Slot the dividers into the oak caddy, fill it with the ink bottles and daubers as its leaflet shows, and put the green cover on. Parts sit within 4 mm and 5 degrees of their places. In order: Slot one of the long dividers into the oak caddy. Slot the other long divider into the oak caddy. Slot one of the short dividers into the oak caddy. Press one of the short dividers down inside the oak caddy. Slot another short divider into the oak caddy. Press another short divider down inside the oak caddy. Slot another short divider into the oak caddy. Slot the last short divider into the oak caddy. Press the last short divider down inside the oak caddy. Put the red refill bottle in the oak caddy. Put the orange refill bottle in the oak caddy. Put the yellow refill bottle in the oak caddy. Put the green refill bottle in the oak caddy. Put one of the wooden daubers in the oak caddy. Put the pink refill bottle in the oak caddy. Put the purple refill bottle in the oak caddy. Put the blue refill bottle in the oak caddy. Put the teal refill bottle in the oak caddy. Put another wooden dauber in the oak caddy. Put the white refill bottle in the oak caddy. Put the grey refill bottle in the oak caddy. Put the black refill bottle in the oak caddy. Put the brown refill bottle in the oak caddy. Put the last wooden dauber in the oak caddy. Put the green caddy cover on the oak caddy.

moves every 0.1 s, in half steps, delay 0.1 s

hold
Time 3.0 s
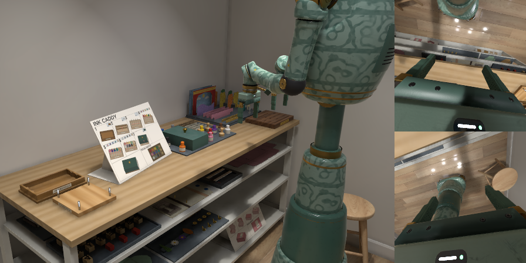C519 R608616697500600501567499574110e665560652 L560617637501600499433500426110e588559571

Le492500496
Le481500492
hold
hold
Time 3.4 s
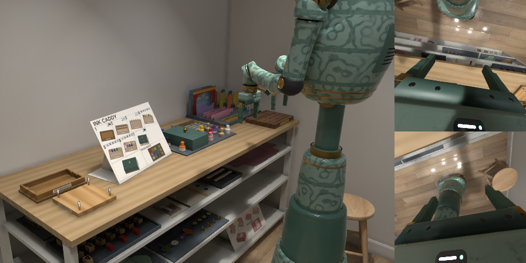C519 R608616697500600501567499574110e665560652 L560617637500600499433500426110e585559570

hold
hold
B502500496
B505499491
B508498486
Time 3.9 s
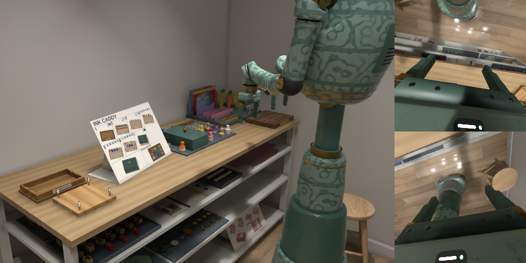C519 R609616697500600501568499574110e665560652 L560617637500600499433500426110e585559570

B512498480
B515498474
B517497469
B520496465
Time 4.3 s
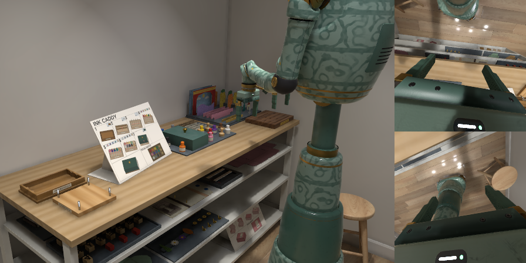C519 R612616704500600501572499569110e665560655 L559617647500600499428500431110e579559580

B523496460
B524495456
B526494452
B529494449
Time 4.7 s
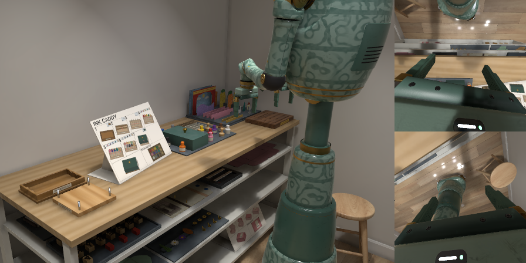C519 R619616714501600501580499559110e666560660 L560617665500600499420500440110e571559596

B530494447
B531494445
B532493443
B533493441
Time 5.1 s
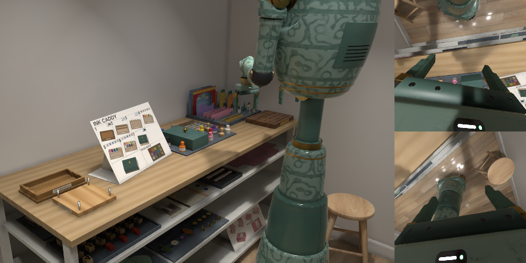C519 R631616727501600500589499546110e668560665 L564617687500600499411500454110e564559619

B533493441
B533493441
B533493442
R501498498 B532494443
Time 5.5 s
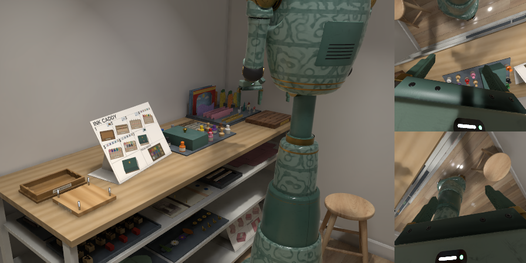C519 R646616738501600500596499529110e671560671 L573617711500600499404500471110e560559643

B531494445
L501498498 B530494447
B529494449
B527495453
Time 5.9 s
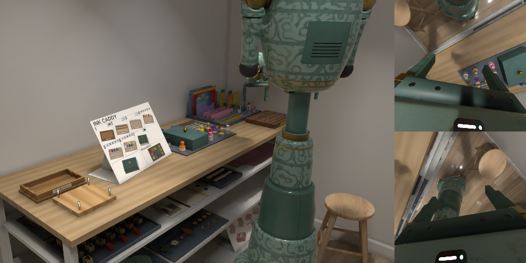C519 R661616746501600500599499513110e675560675 L584617731500600499401500487110e561559666

B524495457
B522495461
B519496466
B517497470
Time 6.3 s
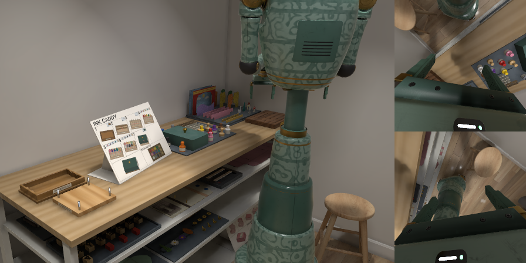C519 R673616750501600500600499501110e678560678 L595617745500600499400500499110e564559682

B514498475
B510498481
B507499487
B505500493
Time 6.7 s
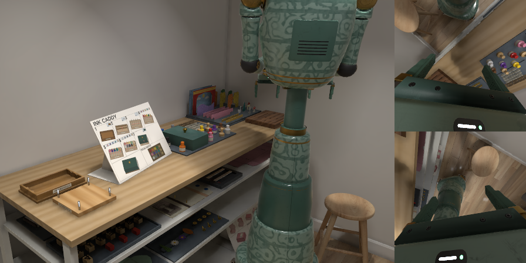C519 R680616752501600500600499494110e680560679 L602617752500600499400500506110e566559691

hold
hold
hold
hold
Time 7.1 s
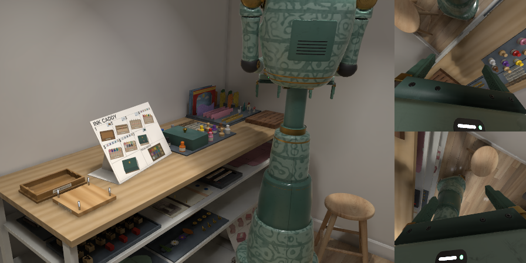C519 R681616752501600500600499493110e680560680 L603617753500600499400500507110e566559691

hold
E505500
E523498
E552495
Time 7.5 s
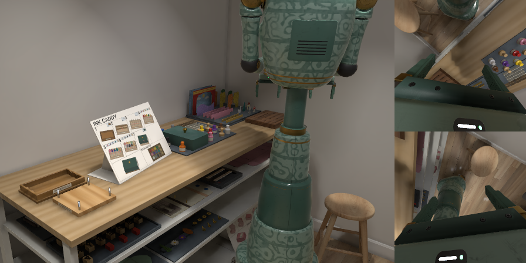C519 R681616752501600500600499493110e680560680 L603616753500600499400500507110e566559691

E586492
E615490
E636488
E646487
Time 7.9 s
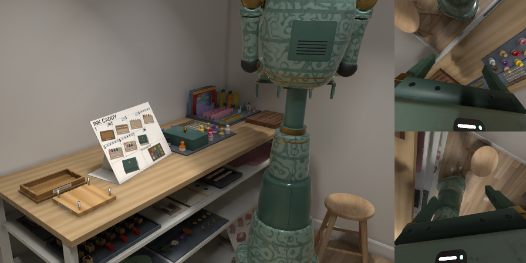C519 R681616752501600500600499493110e680560680 L603616753500600499400500507110e566559691

E644487
E629488
E603491
E568494
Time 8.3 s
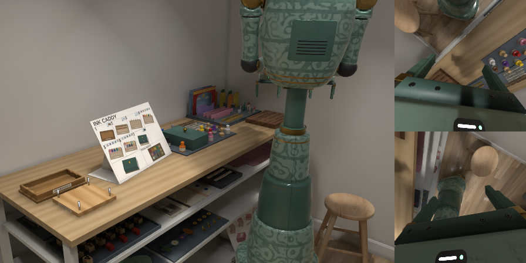C519 R681616752501600500600499493110e680560680 L603616753500600499400500507110e566559691

hold
hold
hold
hold
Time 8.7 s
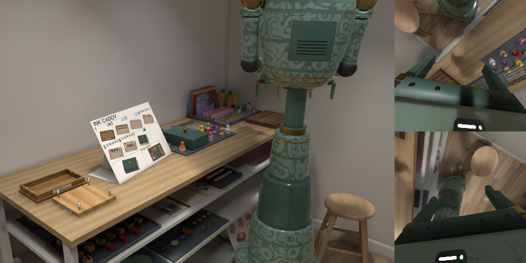C519 R681616752501600500600499493110e680560680 L603616753500600499400500507110e566559691

hold
hold
L498498501500500500460
L493494503500502500460
L482488508500502500460
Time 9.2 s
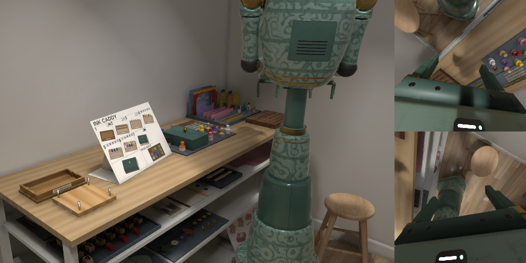C519 R681616752501600500600499493110e680560680 L602616753500600499400500507069e566559691

L464478513500504500460
L446468521500508500460
L429460528500512500476
L416452534500512500500
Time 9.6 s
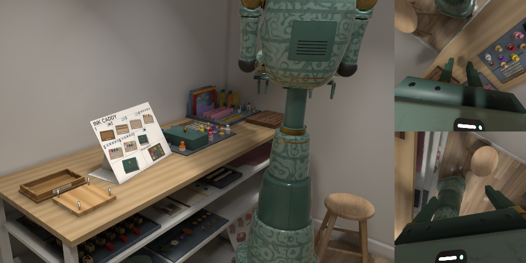C519 R681616752501600500600499493110e680560680 L594611757500600499401500512029e563560692

L413448535500512500500
L411448536501514502500
L413448535499514503500e462490529
L413448535498512501500
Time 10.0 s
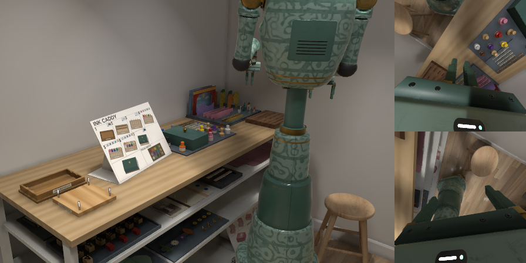C519 R681616752501600500600499493110e680560680 L572598765500600500403500523016e554558697

L411448536500512500500
L411448536500514500500
L413448535501514502500
L413448535501512502500e430468541
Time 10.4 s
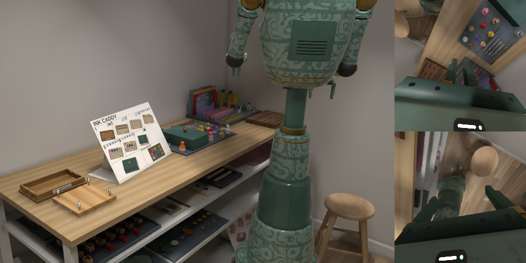C519 R680616752501600500600499493110e680560680 L553587773500600500405500532016e546554705

L413448535501512502500e397452540
L411448536498514501500e391438536
L408446535500514500500e399430532
L410446534500512500500e410426528
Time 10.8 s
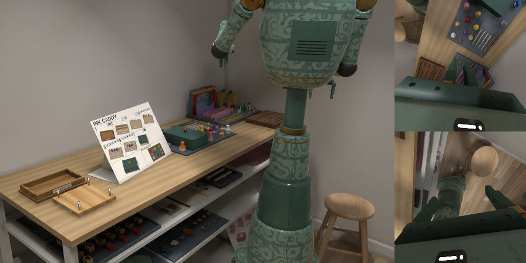C519 R680616752501600500600499493110e680560680 L534576781499600500409500542016e524542713

L415448534500512500500e427426527
L413446535500512500500e451436528
L413446535502514499500e476452530
L413446535502514499500
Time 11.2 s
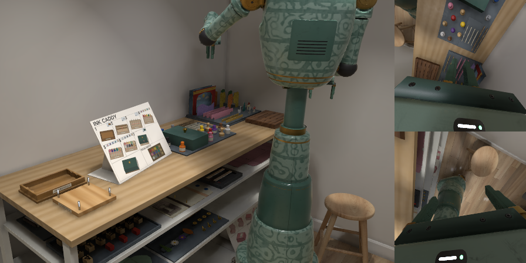C519 R681616752501600500600499493110e680560680 L515564789500600500413500550016e513528719

L411446536500512500500
L413448535501512502500
L417450535501512502500
L426454531501512502500
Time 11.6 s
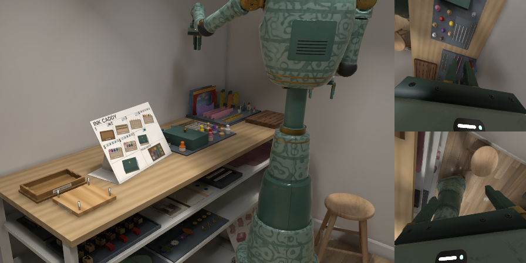C519 R680616752501600500600499493110e680560680 L496553797501600499419501558016e512516729

L437460527501510502500
L452470520502508504500
L469480513
L482488508
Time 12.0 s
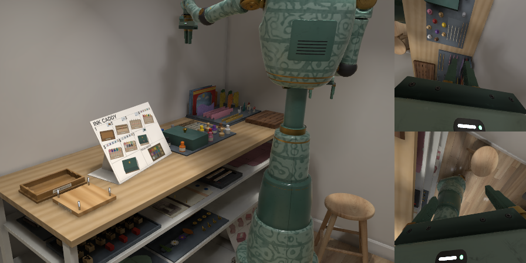C519 R680616752501600500600499493110e680560680 L485547801501600499422501563016e513504736

L491494504501502502500
hold
hold
hold
hold
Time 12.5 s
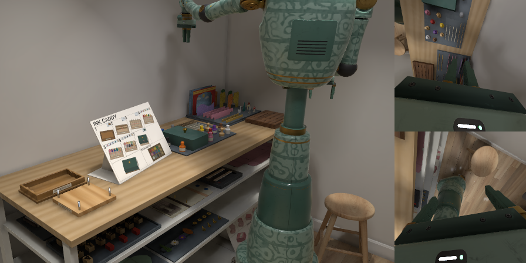C519 R680616752501600500600499493110e680560680 L484546802500600500423500563016e514503736

hold
L502500499
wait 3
R500502500 L502500499
R500508500e500510500 L502508499e503512501
R502518499e500522500 L500518500e503524503
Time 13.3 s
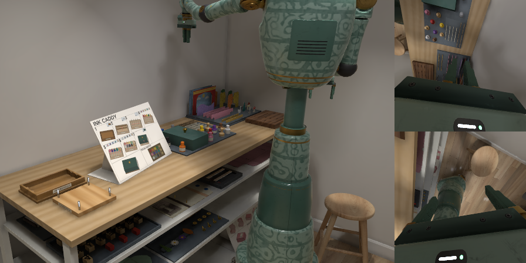C519 R680617752501600500600499493110e680561680 L485546802500600500423500563016e514504736

R501528497e499532498 L500528500e503534503
R500538500e500538500 L500536500e503540501
R500546500e500542500 L500546500e503546501
R500554500e503544501 L499554498e502550499
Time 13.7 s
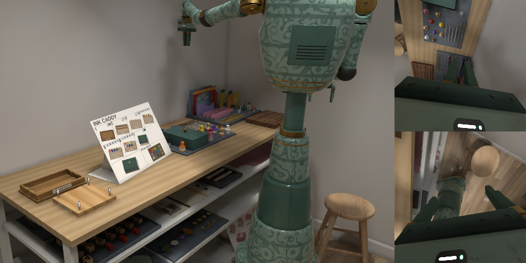C519 R680622752501600500600499493110e680566680 L485552802500600500423500563016e514509737

R499550498e504542498 L500550500e502548499
R500544500e502542499 L500544500e502544499
R502540499e500542500 L500538500e500542500
R502540499e500542500 L499540498e500544500
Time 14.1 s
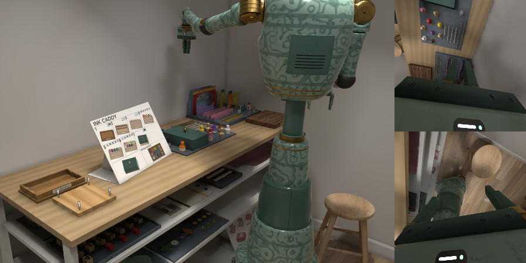C519 R680633752501600500600499493110e680576680 L485563802500600500423500563016e515520737

R499542498e500542500 L500542500e503546501
R499544498e500542500 L502544499e503546501
R500540500e500542500 L502540499e500544500
R500540500e500542500 L500540500e500544500
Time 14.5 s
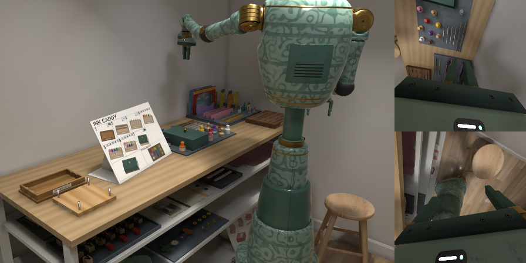C519 R680643752501600500600499493110e680585680 L485573802500600500423500563016e515529737

R500542500e500542500 L500542500e501546502
R500540500e498542501 L502540499e501544502
R500540500e500542500 L501538497e500544500
R499540498e500542500 L499540498e500544500
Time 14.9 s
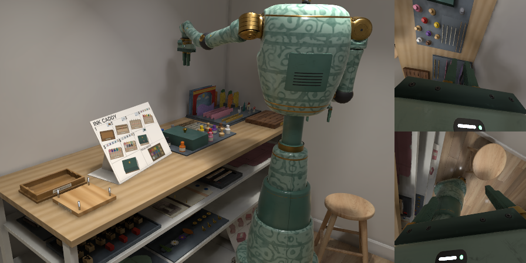C519 R680653752501600500600499493110e680596680 L485583802500600500423500563016e515541737

R501540497e500542500 L500540500e501544502
R502542499e500542500 L500542500e501546502
R500542500e500542500 L500542500e501546502
R500540500e500542500 L499542498e501548502
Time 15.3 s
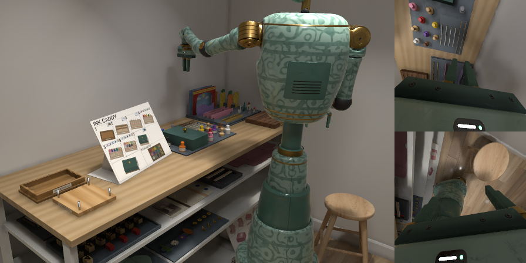C519 R681662752501600500600499493110e680605680 L485592802500600500423500563016e515551738

R500540500e500542500 L501540497e500548500
R499540498e498542501 L502540499e500546500
R500534500e497542499 L500534500e501544502
R502526499e496540500 L500524500e502540504
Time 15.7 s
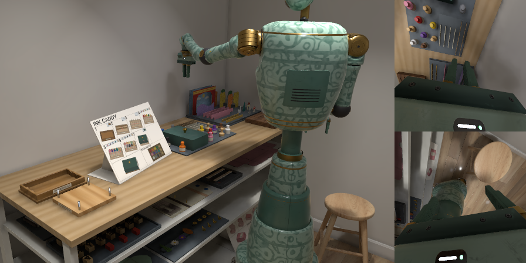C519 R680671752501600500600499493110e680615680 L485601802500600500423500563016e515561738

R502514499e496526500 L500512500e502526504
hold
hold
hold
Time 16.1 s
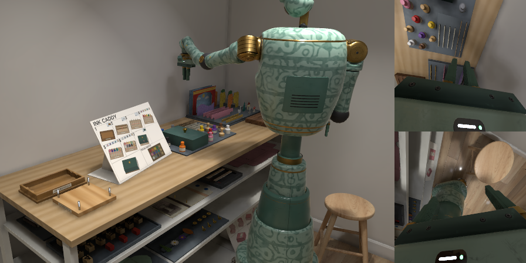C519 R681673752501600500600499493110e679618680 L485603802500600500423500563016e516564738

hold
R500502500
L499502498
R499506498 L499506498
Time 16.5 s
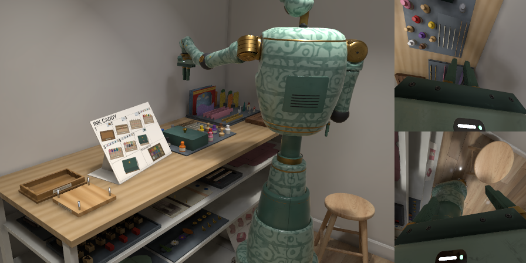C519 R681673752501600500600499493110e679618680 L485603802500600500423500563016e516564738

R499516498e500516500 L500516500e503520501
R500528500e500530500 L502526499e503536503
R500536500e498540501 L502538499e502546504
R500544500e500540500 L500544500e501548502
